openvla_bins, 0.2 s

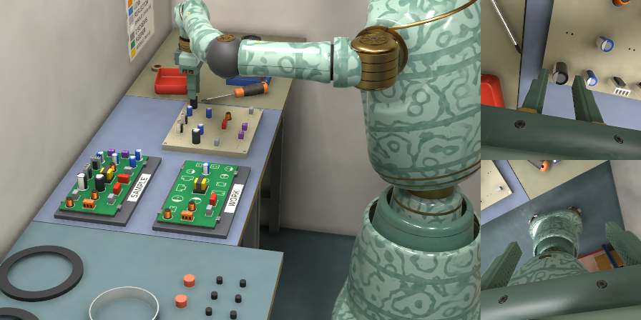R 167 -453 2064, -1 86 51, 39 -46 80, 110. L -122 -180 2092, -1 86 51, -18 50 -85, 31. Base. Camera 953, 1 -86 -51

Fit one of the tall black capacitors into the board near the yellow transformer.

128 128 128 128 128 128 255 129 135 133 128 130 129 73 128 128 128
